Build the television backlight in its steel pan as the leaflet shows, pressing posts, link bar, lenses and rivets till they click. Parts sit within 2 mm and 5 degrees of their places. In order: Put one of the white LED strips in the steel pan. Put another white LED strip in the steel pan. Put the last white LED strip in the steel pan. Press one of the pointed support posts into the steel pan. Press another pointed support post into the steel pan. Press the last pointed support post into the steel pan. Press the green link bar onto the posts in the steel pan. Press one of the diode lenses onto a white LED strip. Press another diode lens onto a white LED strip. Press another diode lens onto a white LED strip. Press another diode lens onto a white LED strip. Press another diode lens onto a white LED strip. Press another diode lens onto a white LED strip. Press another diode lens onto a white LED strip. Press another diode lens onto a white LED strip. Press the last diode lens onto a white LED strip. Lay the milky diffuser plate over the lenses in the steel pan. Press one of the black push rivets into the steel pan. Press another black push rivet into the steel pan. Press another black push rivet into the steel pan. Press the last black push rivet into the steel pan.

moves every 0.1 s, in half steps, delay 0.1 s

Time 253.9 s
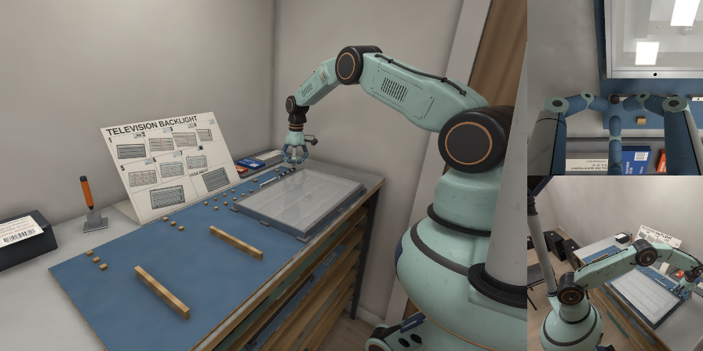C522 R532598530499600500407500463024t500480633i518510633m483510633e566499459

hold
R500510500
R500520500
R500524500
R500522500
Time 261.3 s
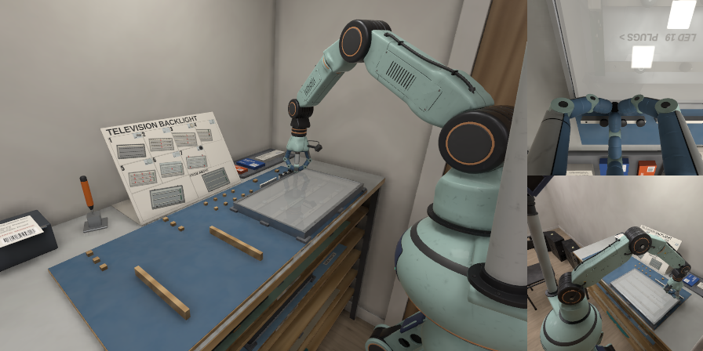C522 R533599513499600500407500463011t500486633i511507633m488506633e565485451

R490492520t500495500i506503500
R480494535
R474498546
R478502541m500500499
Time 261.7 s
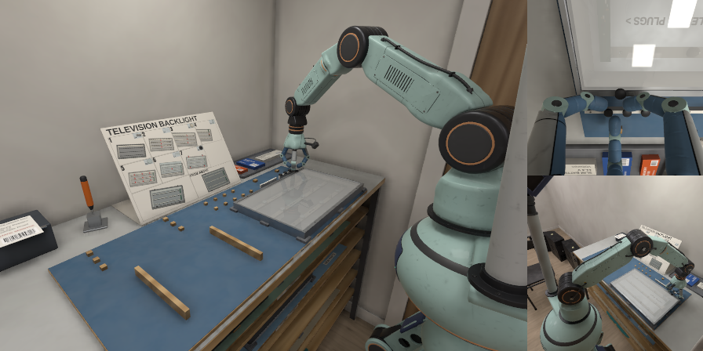C522 R529598520500600500407500463025t500480633i517511633m482510633e564491454

R486500527503500500500
R493500512
hold
hold
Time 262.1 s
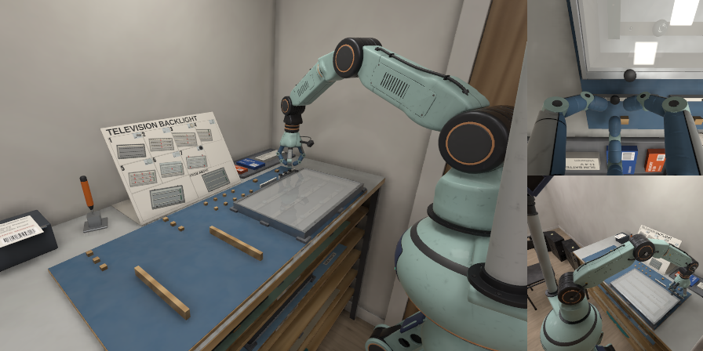C522 R527598523500600501407500463025t500480633i518511633m482510632e563494455

hold
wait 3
R499510502
R500522503
R502526501
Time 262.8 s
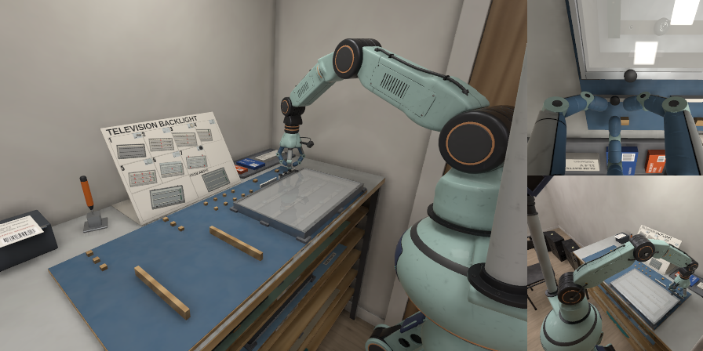C522 R527600524500600501407500463025t500480633i518511633m482510632e563495455

R500522500
R501512498
R501504498
hold
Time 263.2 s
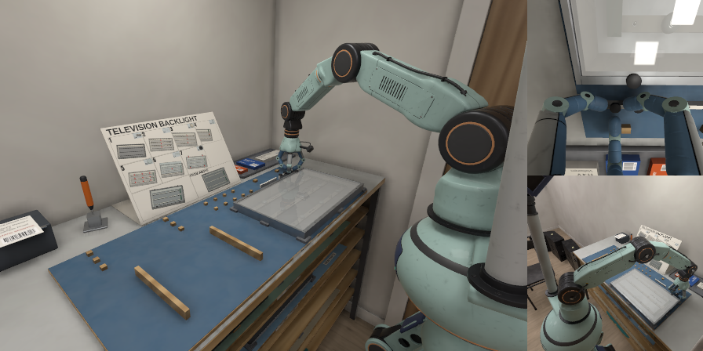C522 R527603523500600501407500463025t500480633i518511633m482510632e562497456

hold
Rt500505499i495497499m504498500
hold
Rt500505500m504498500
Rt500503500i496497500m504498500
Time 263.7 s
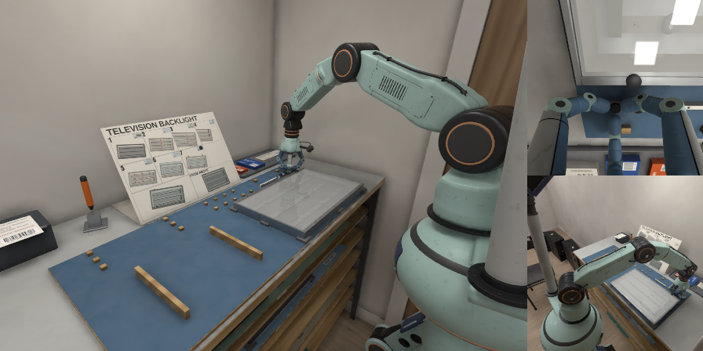C522 R527603523500600501407500463016t500485632i513508632m486508633e562497456

Rt500503500i496497500m504498500
Rt500504500m504498500
Rt500504500i496497500m504498500
Rt500501499i497499498m503499498
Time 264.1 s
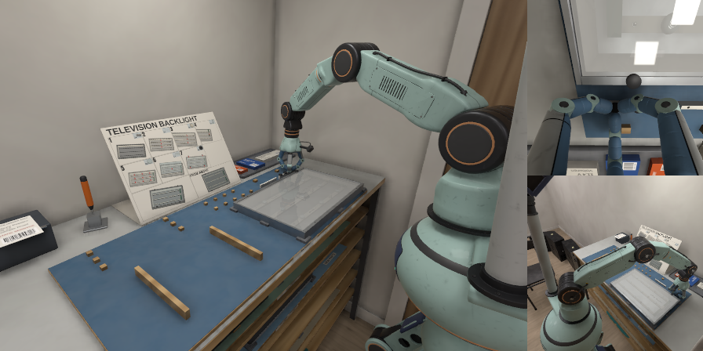C522 R527603524500600501407500463010t500487633i511506633m488507633e562497456

Rt500504496i492496494m508496494
Rt500508493i487493489m512493489
Rt500509493i486492489m514492489
hold
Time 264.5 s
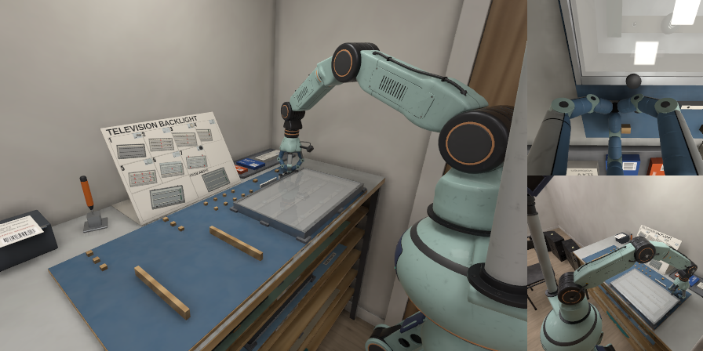C522 R527603523500600501407500463010t500487632i511506633m488506633e562497456

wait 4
R500498500
R500490500
R500480500
R500470500
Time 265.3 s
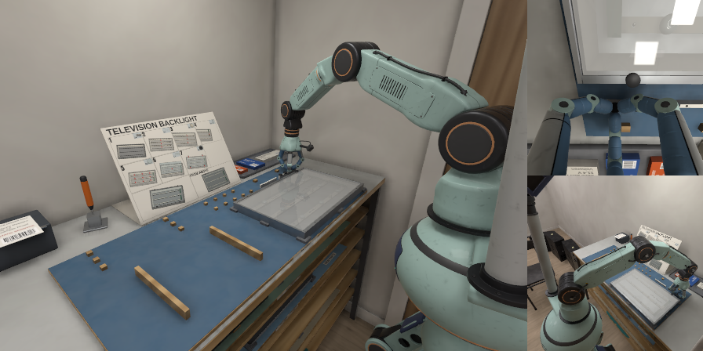C522 R527601523500600501407500463010t500487632i511506633m488506633e563496456

R513466490
R532470472
R551478454
R565490439
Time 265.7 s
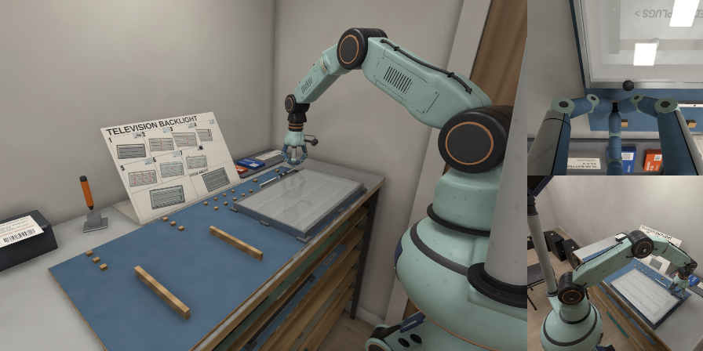C522 R533595518500600502407500463010t500487632i511506633m488506633e566485452

R574498431
R575500432
R574500434
R575500432
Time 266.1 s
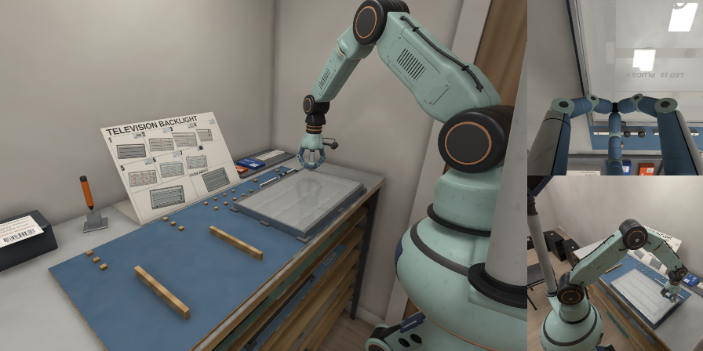C522 R548595505499600502407500463010t500487632i511506633m488506633e572474446

R574502431
R574502431
R575502432
R574500434
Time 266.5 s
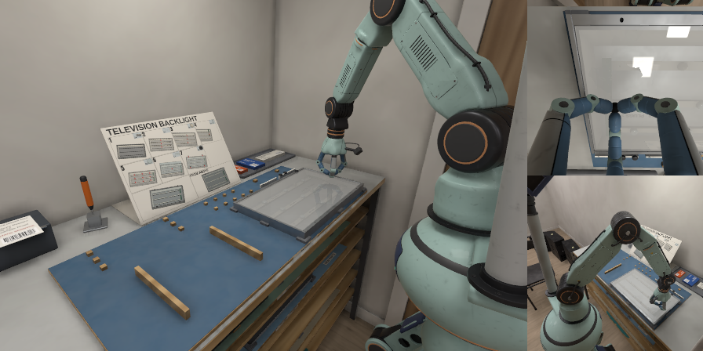C522 R567595488499600502407500463010t500487632i511506633m488506633e580462438

R569500437
R561500444
R546502457
R533502470
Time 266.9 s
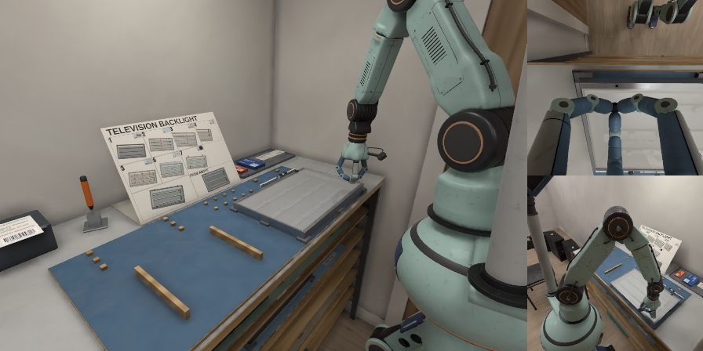C522 R579595477499600502407500463010t500487632i511506633m488506633e585457434

R518500483i485493488
R506500495498500499500
hold
R500500500
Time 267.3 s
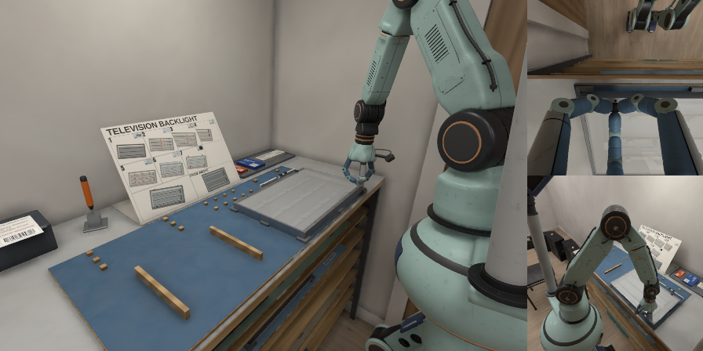C522 R582596474500600501407500463010t500487632i511506633m488506633e587456433

hold
hold
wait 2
R500506500
R500514500
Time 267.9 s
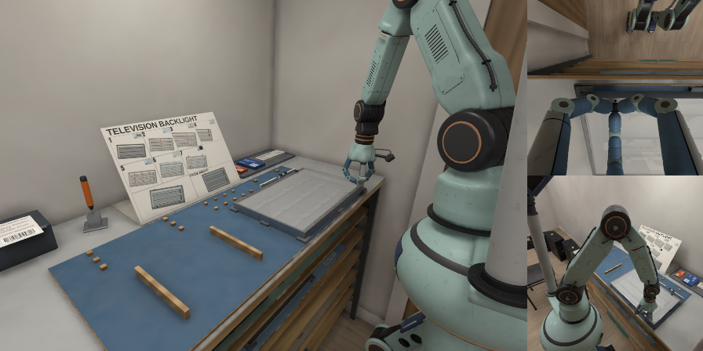C522 R583595474500600501407501463010t500487632i511506633m488506633e587456433

R500514500
R500510500
R500508497
R500508497
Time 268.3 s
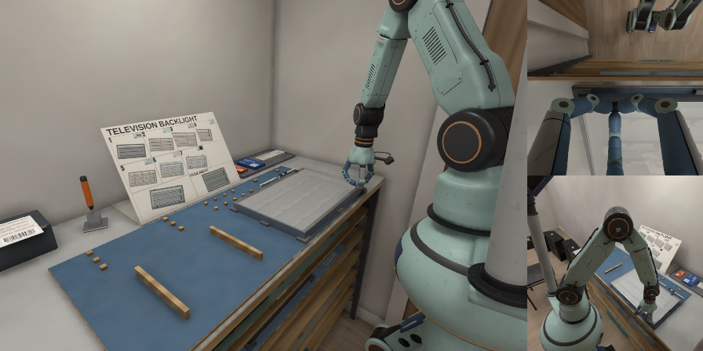C522 R583598474500600501407501463010t500487632i511506633m488506633e587457435

hold
hold
hold
hold
